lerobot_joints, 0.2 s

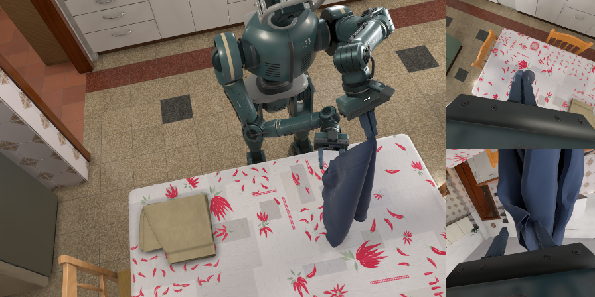R joints 33 -9 -60 94 115 89 -116, 524 22 358, 94 -35 4, 35 94 0, 54. L joints 133 -2 -106 42 101 -98 45, 583 57 633, 49 22 -84, 17 -97 -16, 4. Torso joints 485. Base. Camera 997 -340 1404, -52 2 -85, 22 97 -11
{"right_j1.pos": 33.3, "right_j2.pos": -9.1, "right_j3.pos": -59.9, "right_j4.pos": 93.7, "right_j5.pos": 114.8, "right_j6.pos": 89.1, "right_j7.pos": -116.5, "right_grip.pos": 49, "left_j1.pos": 133.3, "left_j2.pos": -2.3, "left_j3.pos": -106.0, "left_j4.pos": 41.7, "left_j5.pos": 101.4, "left_j6.pos": -97.8, "left_j7.pos": 45.1, "left_grip.pos": 3, "t1.pos": 485.1, "forward.pos": 0.0, "left.pos": 0.0, "turn_left.pos": 0.0}

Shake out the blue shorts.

{"right_j1.pos": 33.3, "right_j2.pos": -9.1, "right_j3.pos": -59.9, "right_j4.pos": 93.7, "right_j5.pos": 114.8, "right_j6.pos": 89.1, "right_j7.pos": -116.5, "right_grip.pos": 49, "left_j1.pos": 133.4, "left_j2.pos": -2.3, "left_j3.pos": -106.0, "left_j4.pos": 41.8, "left_j5.pos": 101.3, "left_j6.pos": -97.7, "left_j7.pos": 45.2, "left_grip.pos": 5, "t1.pos": 485.2, "forward.pos": 0.0, "left.pos": 0.0, "turn_left.pos": 0.0}
